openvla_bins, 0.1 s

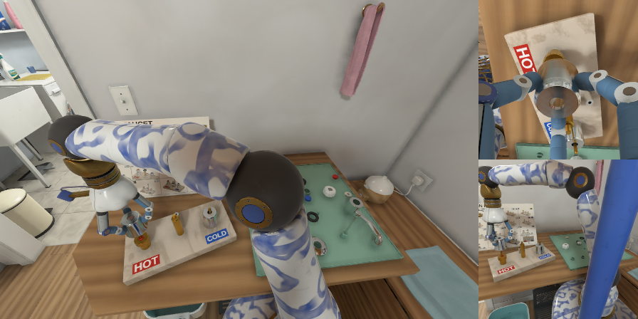R -279 156 469, -2 78 63, 33 -59 74, 42, tips 0 -29 146, 23 14 146, -26 15 146. Base. Camera 571, 0 -78 -62

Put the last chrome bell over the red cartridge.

128 132 129 127 130 126 48 128 128 128 128 128 128 128 128 128 128 128 128
